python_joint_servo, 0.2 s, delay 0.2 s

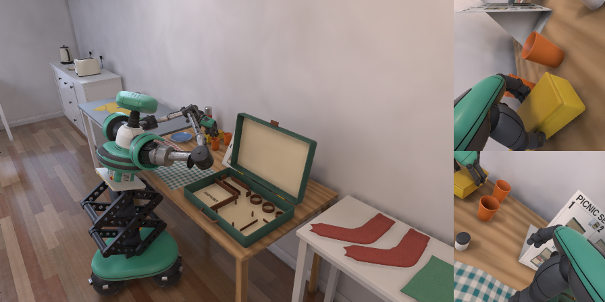R joints 112 65 -61 132 79 -98 67, 465 -183 195, 0 2 -100, 100 -6 0, 90, tips 15 -7 124, 24 96 126, 6 101 125, -10 40 66, -21 39 60. L joints 88 26 -54 63 97 -65 -75, 715 63 55, 38 -18 -91, 4 98 -18, 55, tips 16 -12 125, 24 -81 126, 6 -82 125, -10 -41 57, -21 -41 53. Torso joints 113. Base. Camera -482 -1553 973, 56 69 -47, 77 -64 -1
right.servo_j([1.959, 1.130, -1.073, 2.306, 1.373, -1.719, 1.163])
right.gripper.move(0.090)
right.move_thumb(0.015, -0.007, 0.124)
right.move_index(0.024, 0.096, 0.126)
right.move_middle(0.006, 0.101, 0.125)
right.move_ring(-0.010, 0.040, 0.066)
right.move_little(-0.021, 0.039, 0.060)
left.servo_j([1.540, 0.453, -0.950, 1.093, 1.688, -1.132, -1.303])
left.gripper.move(0.055)
left.move_thumb(0.016, -0.012, 0.125)
left.move_index(0.024, -0.081, 0.126)
left.move_middle(0.006, -0.082, 0.125)
left.move_ring(-0.010, -0.041, 0.057)
left.move_little(-0.021, -0.041, 0.053)
torso.move(0.113)
base.move(0.000, 0.000, 0.000)

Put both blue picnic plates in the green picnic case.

right.servo_j([1.946, 0.859, -1.194, 2.179, 1.296, -1.836, 1.575])
right.gripper.move(0.054)
right.move_thumb(0.015, 0.012, 0.124)
right.move_index(0.024, 0.076, 0.125)
right.move_middle(0.006, 0.081, 0.125)
left.servo_j([1.547, 0.621, -0.881, 1.279, 1.733, -1.229, -1.229])
left.gripper.move(0.041)
left.move_thumb(0.017, -0.036, 0.120)
left.move_index(0.023, -0.069, 0.124)
left.move_middle(0.006, -0.070, 0.123)
left.move_ring(-0.011, -0.042, 0.056)
left.move_little(-0.021, -0.042, 0.051)
torso.move(0.114)
